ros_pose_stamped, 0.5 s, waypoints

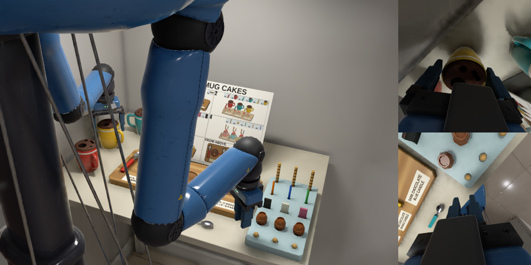R 322 -236 88, 2 -1 -100, -50 -87 0, 22. L 472 428 73, 0 0 -100, 80 -60 0, 94. Base. Camera -432 -582 843, 72 47 -51, 56 -83 3
right_pose: {position: {x: 0.3216, y: -0.2360, z: 0.0875}, orientation: {x: 0.966, y: -0.258, z: 0.012, w: 0.002}}
right_gripper: {position: 0.0222}
left_pose: {position: {x: 0.4715, y: 0.4277, z: 0.0728}, orientation: {x: -0.895, y: -0.446, z: 0.001, w: 0.000}}
left_gripper: {position: 0.0940}
base: {forward: 0.0000, left: 0.0000, turn_left: 0.000}

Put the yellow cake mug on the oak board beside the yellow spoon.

right_pose: {position: {x: 0.3215, y: -0.2360, z: 0.0875}, orientation: {x: 0.966, y: -0.258, z: 0.012, w: 0.003}}
left_pose: {position: {x: 0.4719, y: 0.4278, z: 0.0700}, orientation: {x: -0.895, y: -0.446, z: -0.001, w: 0.000}}
left_gripper: {position: 0.0750}
base: {forward: 0.0000, left: 0.0000, turn_left: -0.001}
